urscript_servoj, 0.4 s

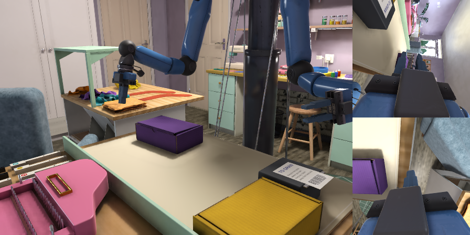R joints 15 11 104 6 -101 -23, 553 -317 146, 26 3 -97, 16 -99 1, 0. L joints 62 5 86 82 -102 -10, 448 417 188, 76 -63 -15, 2 -21 98, 28. Torso joints 710. Base. Camera 1274 665 423, -70 -65 -29, -67 74 -3
servoj([0.2682, 0.1997, 1.8159, 0.1079, -1.7554, -0.4000]) # right
rq_move(255) # right
servoj([1.0859, 0.0842, 1.5057, 1.4351, -1.7719, -0.1664]) # left
rq_move(179) # left
set_torso([0.710])
set_base([0.000, 0.000, 0.0000])

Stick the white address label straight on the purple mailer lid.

servoj([0.2660, 0.2013, 1.8128, 0.1059, -1.7544, -0.3985]) # right
rq_move(254) # right
servoj([1.0848, 0.0869, 1.5003, 1.4344, -1.7712, -0.1681]) # left
set_base([0.020, 0.109, -0.0812])
